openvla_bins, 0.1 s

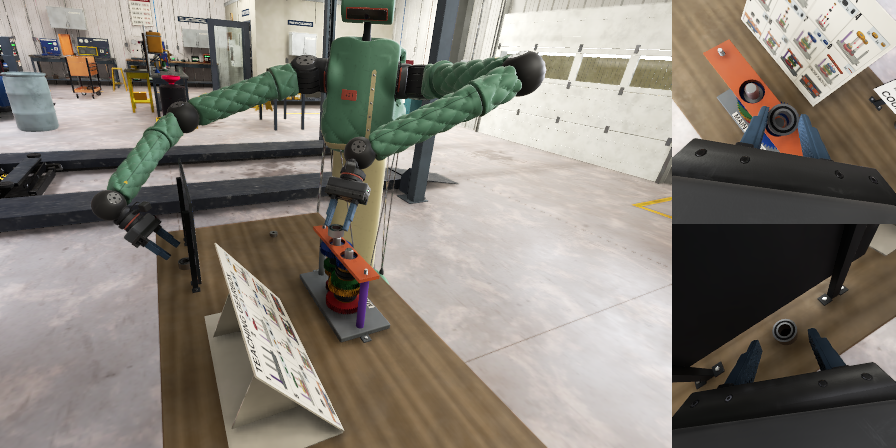R -509 78 1106, 70 63 33, 3 44 -90, 65. L 3 0 952, -30 94 -17, -91 -23 36, 41. Base. Camera 1395, 6 -90 -43

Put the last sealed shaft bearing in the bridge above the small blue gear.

131 130 129 128 128 128 152 128 128 128 128 128 128 70 128 128 128
